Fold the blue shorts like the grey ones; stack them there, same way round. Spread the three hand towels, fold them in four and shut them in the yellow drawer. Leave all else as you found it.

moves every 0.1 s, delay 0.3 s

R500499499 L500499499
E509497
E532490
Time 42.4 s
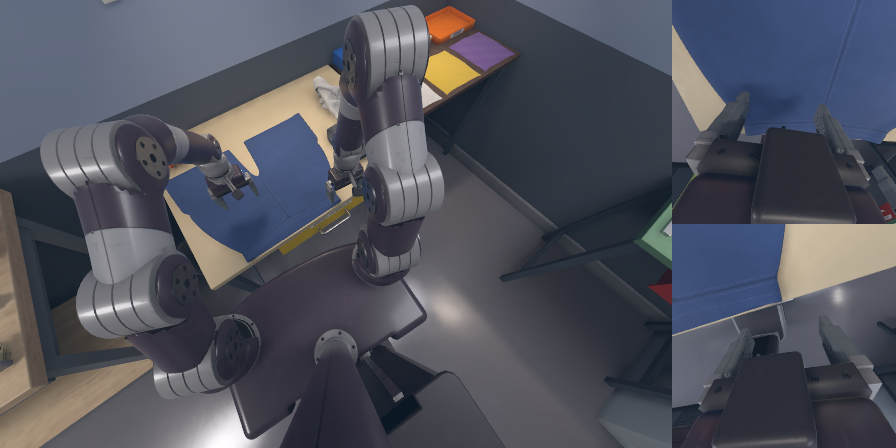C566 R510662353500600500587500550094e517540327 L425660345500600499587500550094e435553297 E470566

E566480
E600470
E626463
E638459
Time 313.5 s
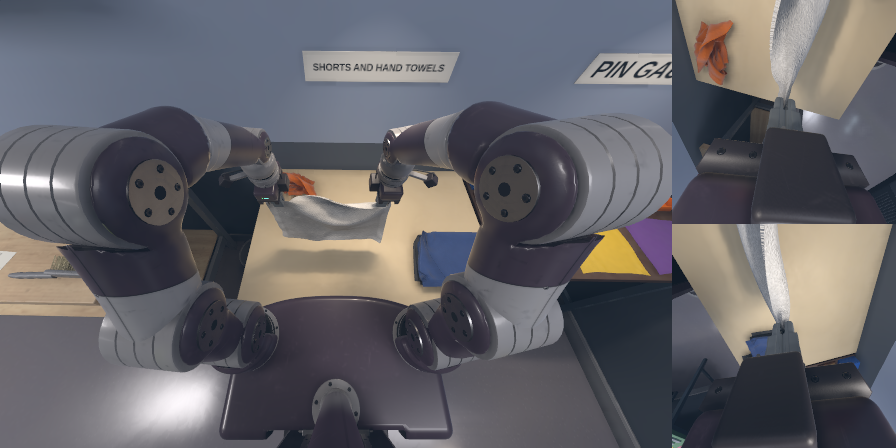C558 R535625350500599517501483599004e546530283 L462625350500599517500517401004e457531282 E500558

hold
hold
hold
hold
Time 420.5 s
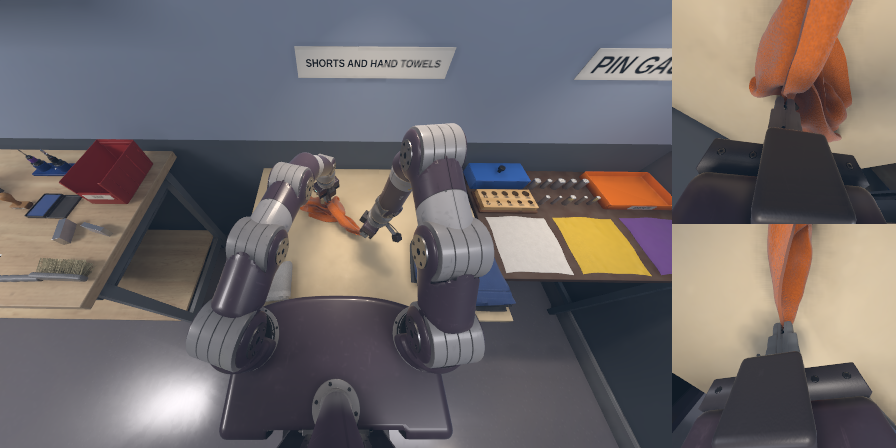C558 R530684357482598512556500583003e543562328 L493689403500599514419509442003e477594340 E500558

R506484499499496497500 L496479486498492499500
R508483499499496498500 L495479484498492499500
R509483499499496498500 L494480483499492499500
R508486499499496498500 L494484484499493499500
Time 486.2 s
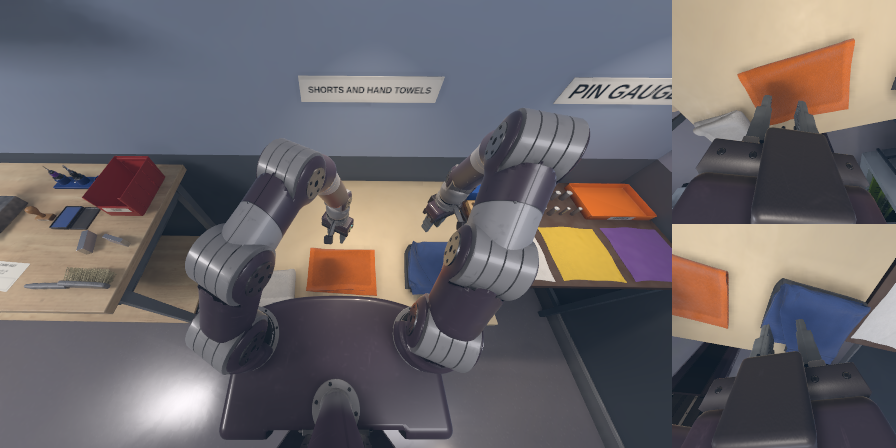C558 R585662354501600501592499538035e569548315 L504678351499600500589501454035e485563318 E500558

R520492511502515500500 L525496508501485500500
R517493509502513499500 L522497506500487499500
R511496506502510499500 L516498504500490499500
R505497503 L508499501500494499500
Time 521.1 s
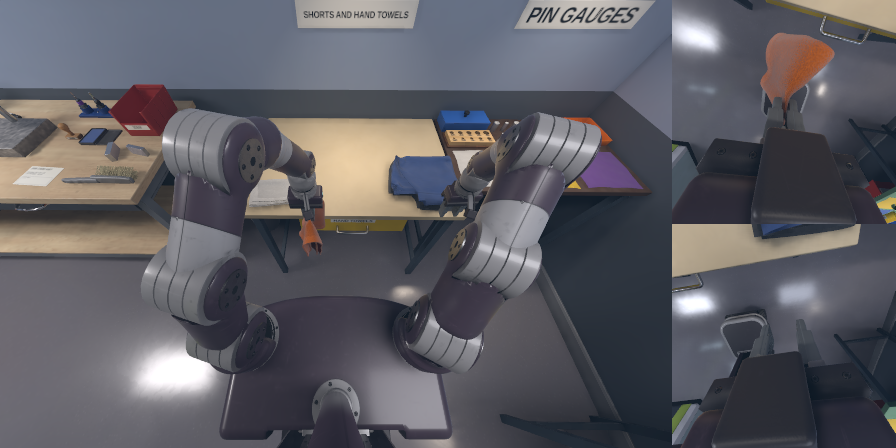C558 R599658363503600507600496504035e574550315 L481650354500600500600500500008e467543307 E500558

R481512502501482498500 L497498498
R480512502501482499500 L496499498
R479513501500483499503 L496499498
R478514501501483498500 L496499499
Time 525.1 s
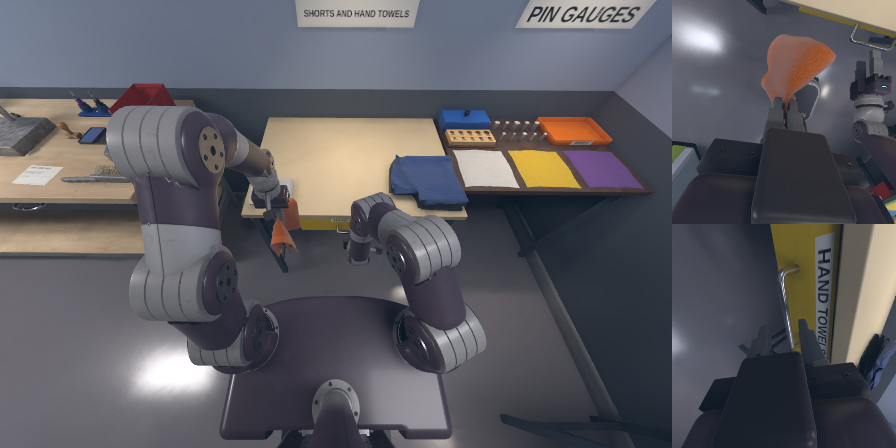C558 R522713371499571571500429571041e524603325 L457649353501600500600499500008e456540305 E500558

hold
hold
hold
hold
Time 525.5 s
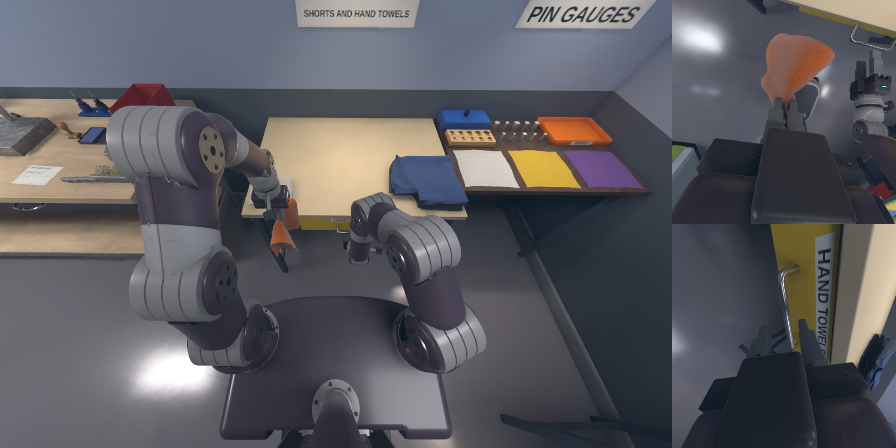C558 R522713371499571571500429571041e524603325 L457649353501600500600499500008e456540305 E500558

hold
hold
hold
hold
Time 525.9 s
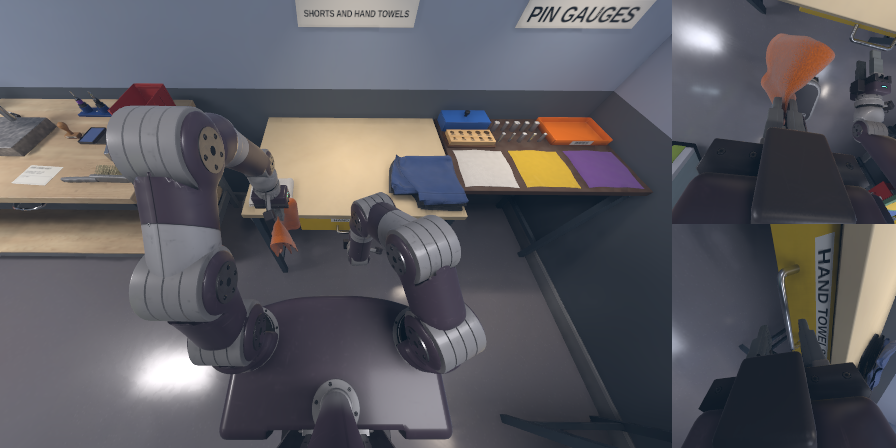C558 R522713371499571571500429571041e524603325 L457649353501600500600499500008e456540305 E500558

hold
hold
R501502504500500500497
R501505508
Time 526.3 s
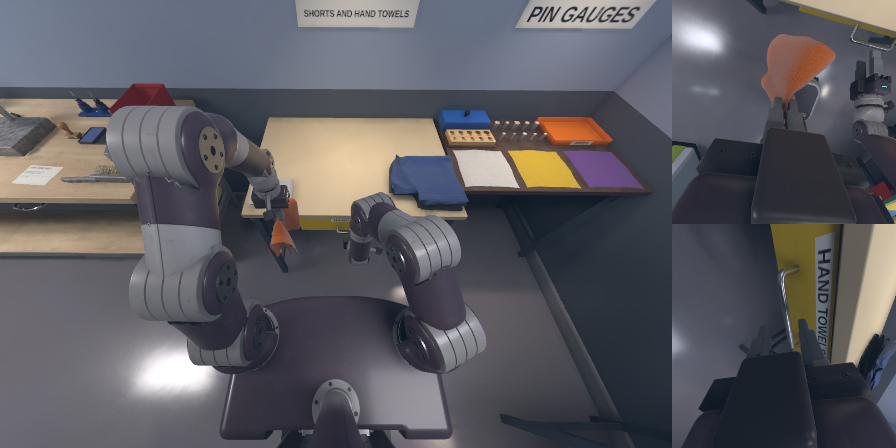C558 R522713371499571571500429571041e524603325 L457649353501600500600499500008e456540305 E500558

R501509513
R500512516500501500497
R500514516
R500514515
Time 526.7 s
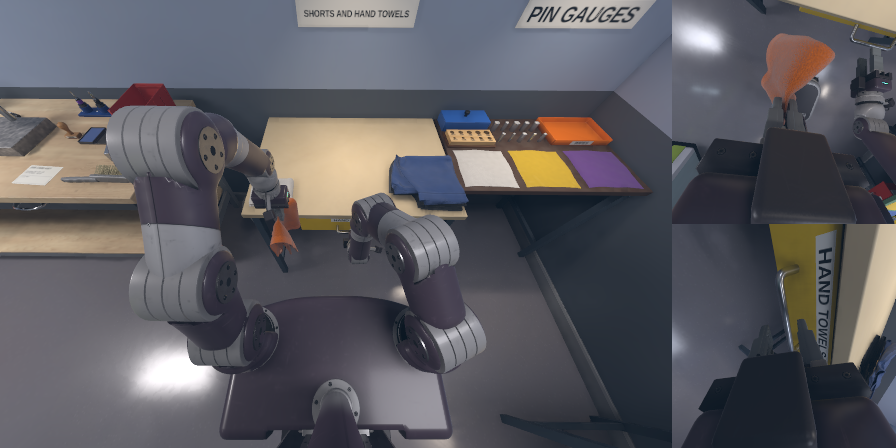C558 R522714374499571571499429571038e525604325 L457649353501600500600499500008e456540305 E500558

R500512512
R501508509
R501503505
hold
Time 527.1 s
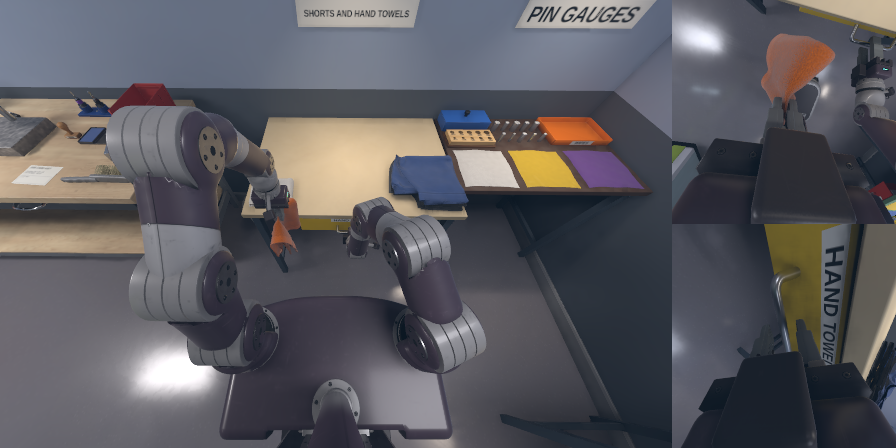C558 R522721381500571570500430571035e526611328 L457649353501600500600499500008e456540305 E500558

R500499499
hold
hold
R500499500500500499466
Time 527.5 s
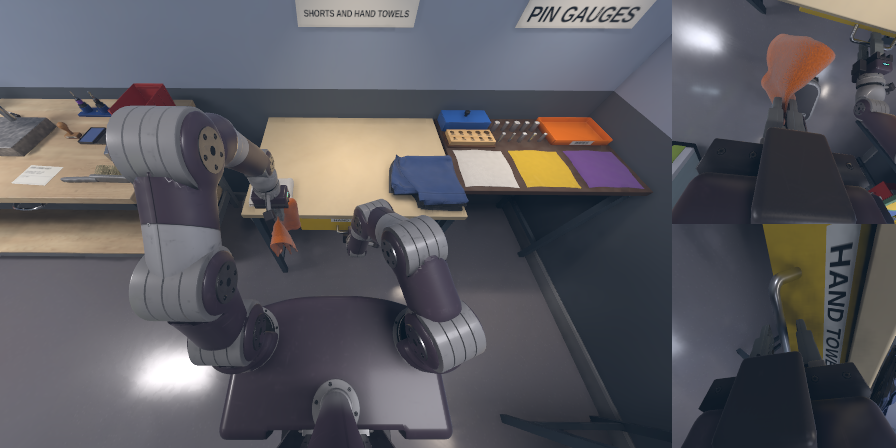C558 R522722383500571571500429571035e527613329 L457649353501600500600499500008e456540305 E500558

hold
R500499499501500500500
hold
hold
hold
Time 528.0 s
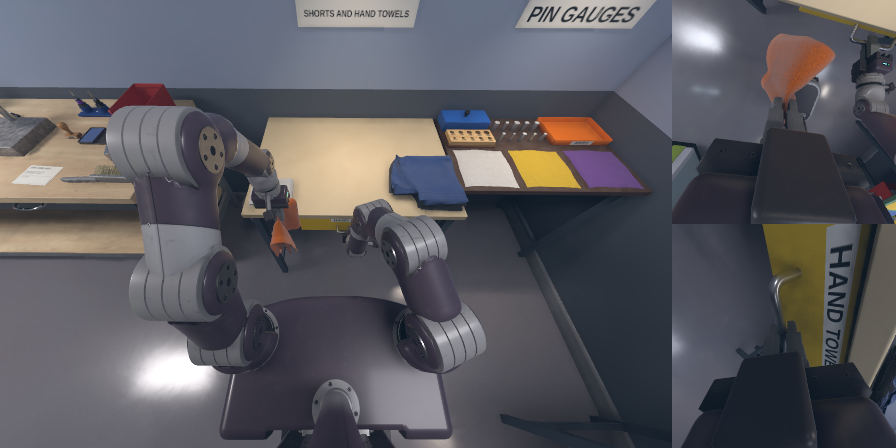C558 R522722383500571570500430571012e526613329 L457649353501600500600499500008e456540305 E500558

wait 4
R500500496499499500500
R500500493
R500500487498499500500
R500501480
R500501477497499500500
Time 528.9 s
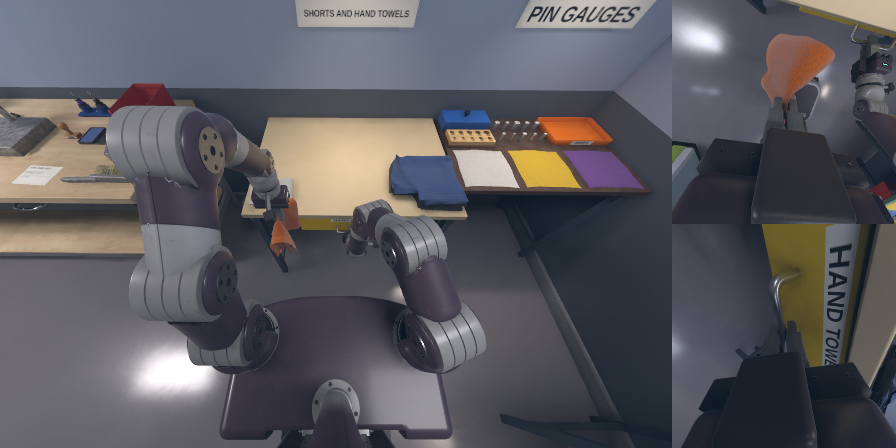C558 R522722383500570571500429570012e526614328 L457649353501600500600499500008e456540305 E500558

R500501476495499500500
R500501477494499499500
R501501477494499499500
R501501479494499499500
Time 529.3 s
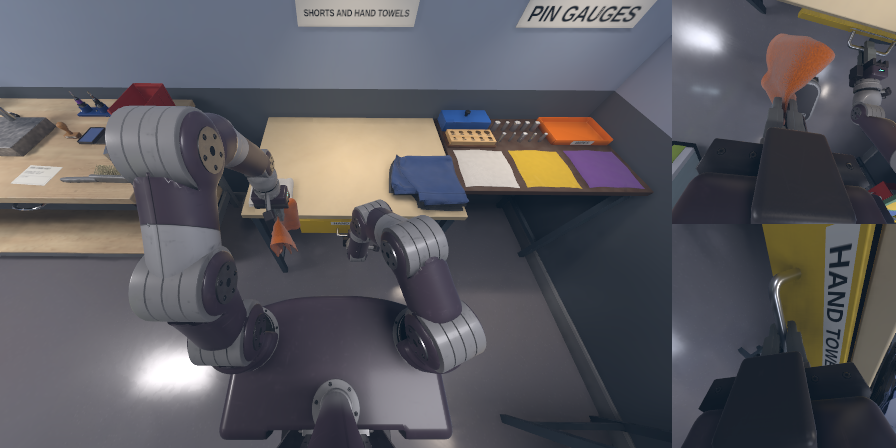C558 R522722377500571570500430571012e525612327 L457649353501600500600499500008e456540304 E500558

R501501481495499499500
R501501485496499499500
hold
hold
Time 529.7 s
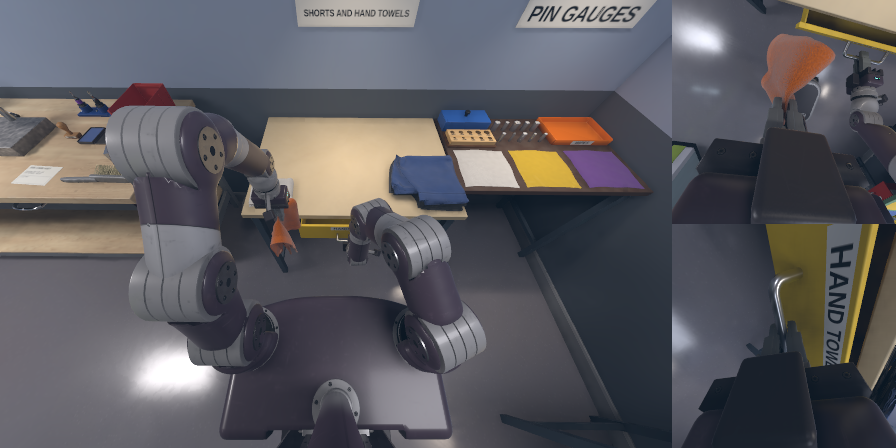C558 R522722370499576565500435576012e524610326 L457649353501600500600499500008e456540304 E500558

hold
hold
hold
hold
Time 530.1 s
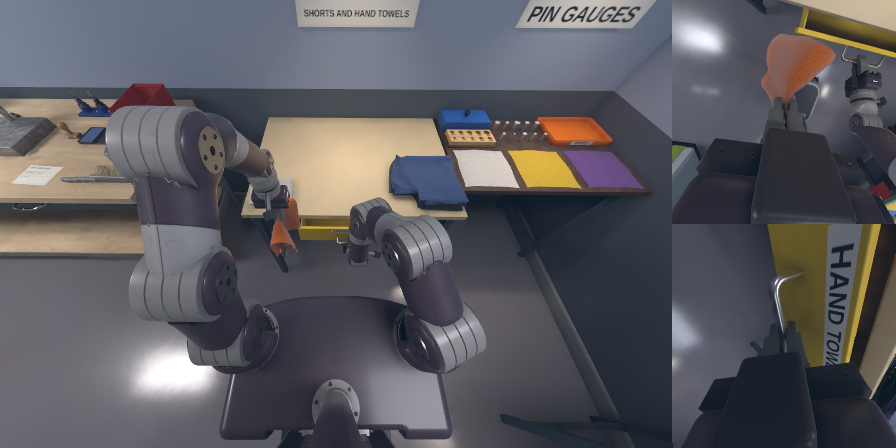C558 R522722368499577564500436577012e524609326 L457649353501600500600499500008e456540305 E500558

hold
hold
hold
hold
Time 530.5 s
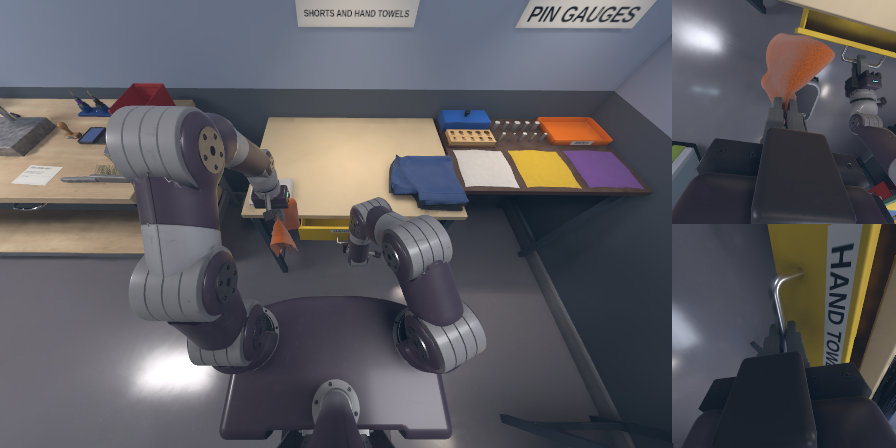C558 R522722368499577563500437577012e524609326 L457649353501600500600499500008e456540305 E500558

hold
hold
hold
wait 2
R501501492498499499500
